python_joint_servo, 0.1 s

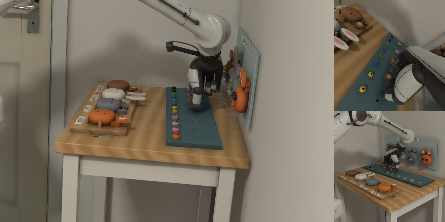R joints 19 54 62 18 79 -126, 749 -97 2, 0 0 -100, 39 92 -1, 11, tips 24 42 154, 25 88 156, 9 62 104, -14 57 92, -30 56 83. Torso joints 435. Base. Camera 6 -1567 460, 39 88 -28, 92 -38 8
arm.servo_j([0.333, 0.938, 1.089, 0.312, 1.382, -2.199])
arm.gripper.move(0.011)
arm.move_thumb(0.024, 0.042, 0.154)
arm.move_index(0.025, 0.088, 0.156)
arm.move_middle(0.009, 0.062, 0.104)
arm.move_ring(-0.014, 0.057, 0.092)
arm.move_little(-0.030, 0.056, 0.083)
torso.move(0.435)
base.move(0.000, 0.000, 0.000)

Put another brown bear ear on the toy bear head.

arm.servo_j([0.333, 0.938, 1.090, 0.312, 1.383, -2.200])
arm.gripper.move(0.000)
arm.move_thumb(0.025, 0.046, 0.154)
arm.move_index(0.026, 0.086, 0.155)
arm.move_middle(0.009, 0.061, 0.099)
arm.move_ring(-0.014, 0.057, 0.088)
arm.move_little(-0.029, 0.056, 0.079)
